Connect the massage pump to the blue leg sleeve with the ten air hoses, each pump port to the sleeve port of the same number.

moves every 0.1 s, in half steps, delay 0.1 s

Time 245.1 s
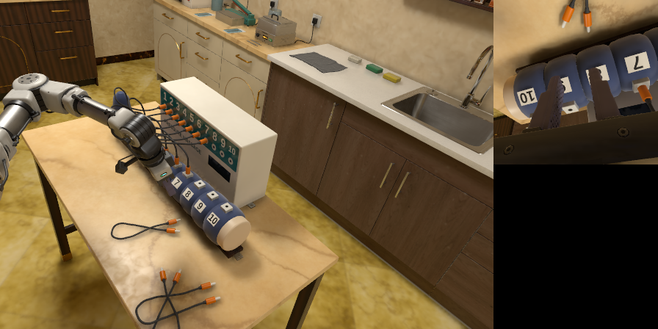C537 R466680446533593518447502585029e369628477

R477616528515508479500e428576486
R485616521513506485500e446572486
R494600513509504489500e475562487
R501578508
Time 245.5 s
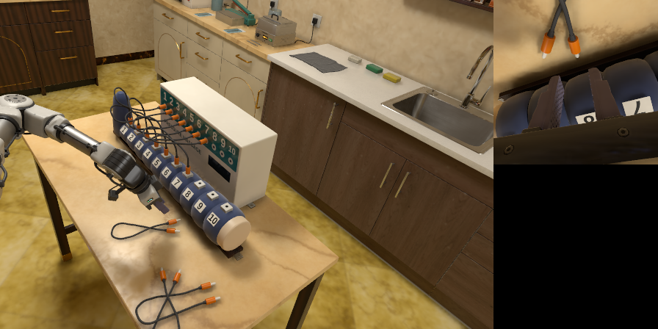C537 R462706452547585525452500588029e353647474

R502544504
R502516501
R500502500
hold
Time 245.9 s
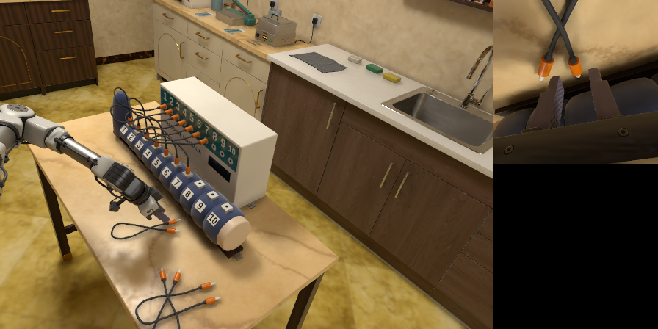C537 R463712452548584526452500588029e352651473

hold
hold
R500498500501500498500
hold
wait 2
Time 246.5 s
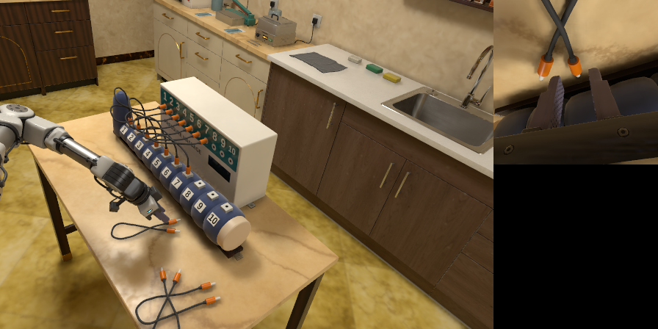C537 R463711452548584526452500588029e352651473

R512516505503500497493
R522532511505502494500
R518528507
R507512504
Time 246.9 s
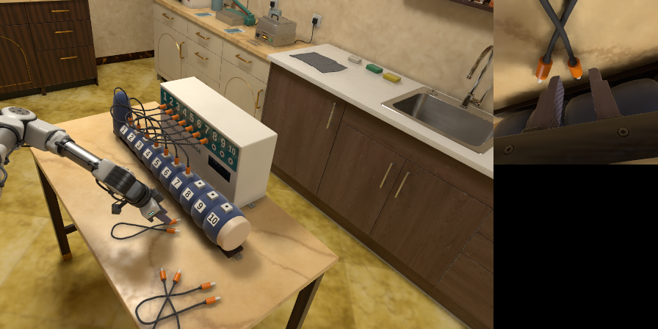C537 R465714453550582527452500588029e353654473

R507512504
R513520506500500497500
R516526509
R514522509
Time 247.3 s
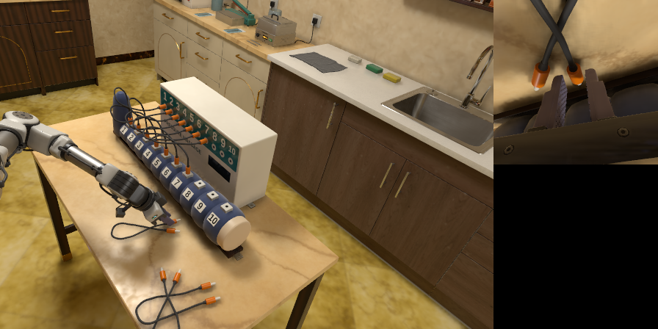C537 R468719454551581528453500588022e355658472

R507512504
R503504500
hold
R502504501500500500477
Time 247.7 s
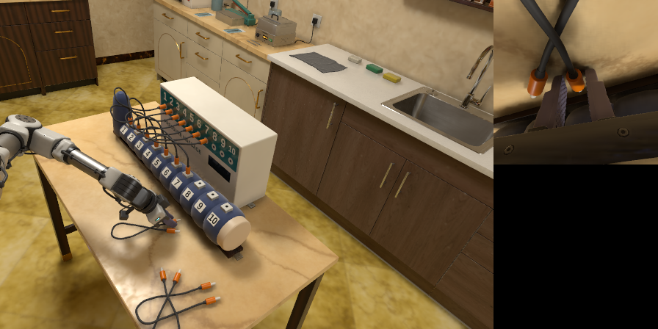C537 R469721455552581528453500588022e355659472

hold
hold
hold
hold
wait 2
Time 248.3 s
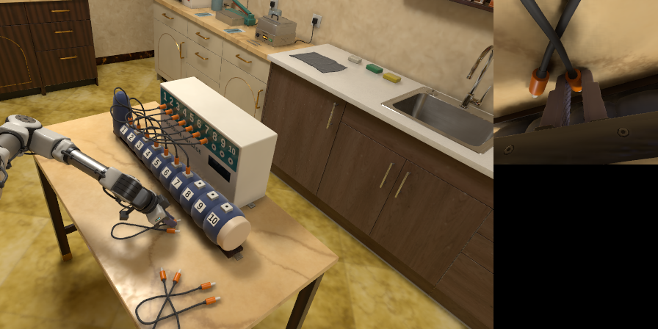C537 R469721455552581527453501588014e355659472

hold
R502486501502502501500e506482505
R503470497500504503500e508468509
R507454482499514504500e511456512
R511450468499524504500e512450513
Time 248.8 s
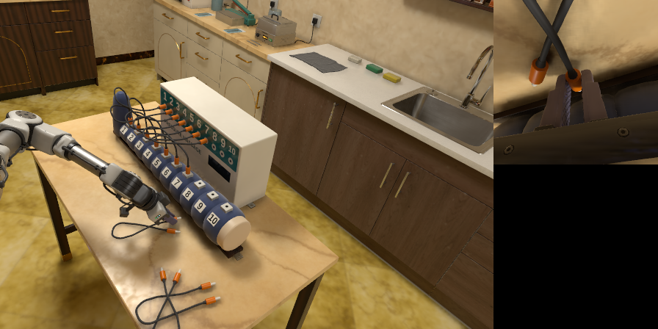C537 R470715454552582525457500590014e357654474

R514462449498540506500
R516482435498552506500
R518496426498558506500
R518502426497558503500
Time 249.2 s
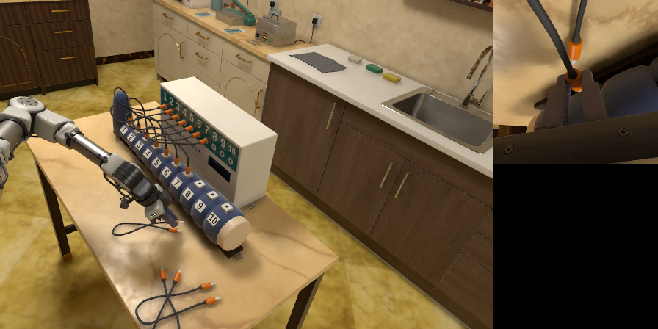C537 R472710443554584509484499599014e360646475

R514512431499550502500e532478506
R509522440498538499500e529494503
R504534459498522499500
R501540480498512499500
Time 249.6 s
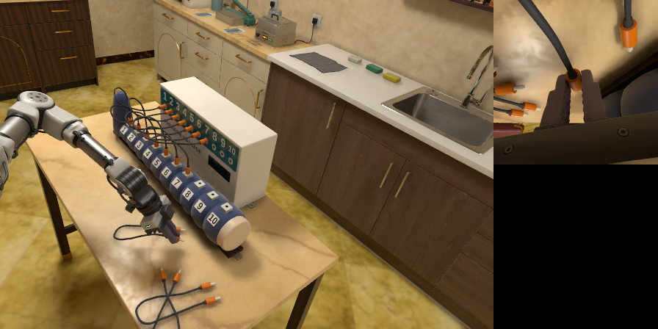C537 R475715429553584491518500598014e367643477

R501536493
R500528497500500500516
R498518499
hold
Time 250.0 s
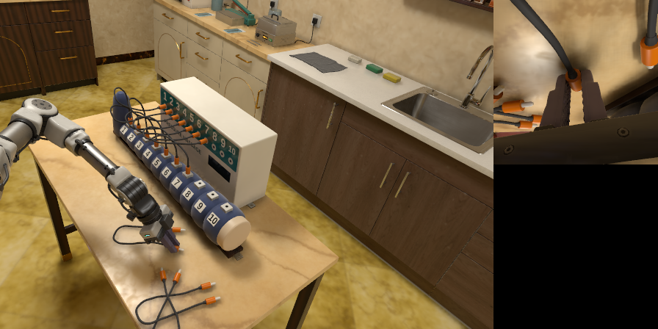C537 R475720428553584489520500598014e367647476

hold
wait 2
R500498500
R494490500
R487480502
